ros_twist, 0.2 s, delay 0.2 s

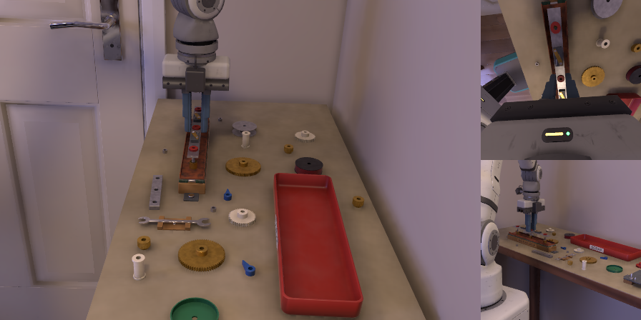R 535 143 68, 0 1 -100, 97 -25 0, 18. Base. Camera 367 -687 444, 26 85 -47, 96 -27 5

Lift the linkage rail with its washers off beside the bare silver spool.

twist: {linear: {x: 0.165, y: 0.045, z: 0.003}, angular: {x: 0.00, y: 0.00, z: 0.00}}
gripper: {position: 0.000}
cmd_vel: {linear: {x: 0.000, y: 0.000}, angular: {z: 0.00}}
